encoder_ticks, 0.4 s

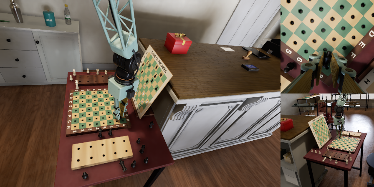R joints 49 39 113 0 27 -82, 489 -532 56, 0 0 -100, 54 -84 0, 18. Torso joints 109. Base. Camera 3 -395 662, 69 -32 -65, -27 -94 19
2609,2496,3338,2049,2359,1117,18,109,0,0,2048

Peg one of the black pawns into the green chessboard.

2609,2503,3338,2049,2351,1117,28,109,0,0,2048
